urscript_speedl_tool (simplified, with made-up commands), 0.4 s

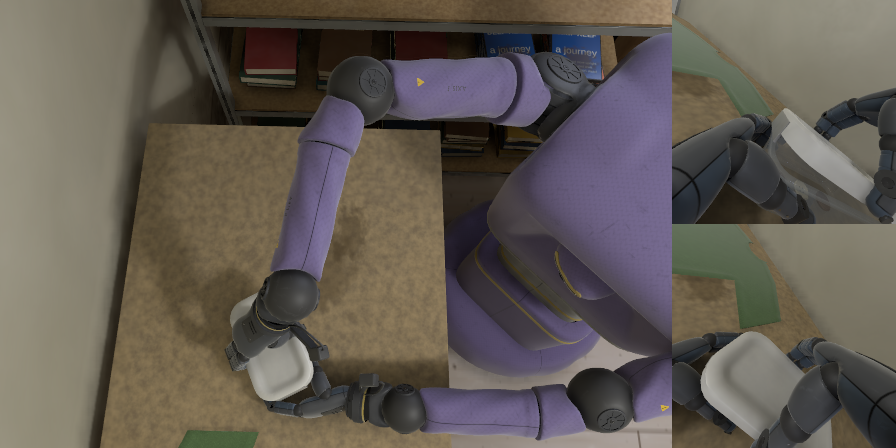R -104 869 77, 19 98 5, -89 20 -41, 83, tips 16 -13 102, 26 96 105, 7 96 105. L -81 916 39, -65 27 71, 72 -10 69, 79, tips 16 8 105, 26 -87 106, 7 -87 106. Camera 1786, 0 95 31, 100 0 0

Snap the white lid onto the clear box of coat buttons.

right: speedl(in_tool([0.007, -0.009, 0.020, -0.40, 0.02, 0.00]), a=5)
right: rq_move(13)
right: set_thumb([0.000, 0.000, 0.000])
right: set_index([0.000, 0.000, 0.000])
right: set_middle([0.000, 0.000, 0.000])
left: speedl(in_tool([0.000, 0.000, 0.000, 0.00, 0.00, 0.00]), a=5)
left: rq_move(57)
left: set_thumb([0.000, 0.000, 0.000])
left: set_index([0.000, 0.000, 0.000])
left: set_middle([0.000, 0.000, 0.000])
